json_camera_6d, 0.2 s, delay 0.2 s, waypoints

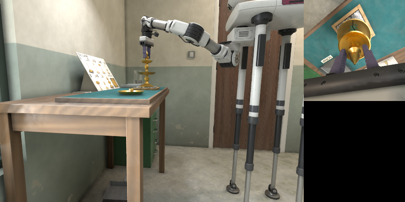R -35 -300 1196, -1 99 12, -48 10 -87, 39. Base. Camera 894, 0 -99 -12
{"arm": {"position": [-0.035, -0.300, 1.196], "rotation": [0.874, 0.070, -0.480, -0.485, 0.102, -0.869], "gripper": 0.039}, "base": [0.000, 0.000, 0.000]}

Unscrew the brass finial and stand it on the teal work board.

{"arm": {"position": [-0.035, -0.300, 1.196], "rotation": [0.876, 0.070, -0.478, -0.483, 0.101, -0.870], "gripper": 0.020}, "base": [0.000, 0.000, 0.000]}
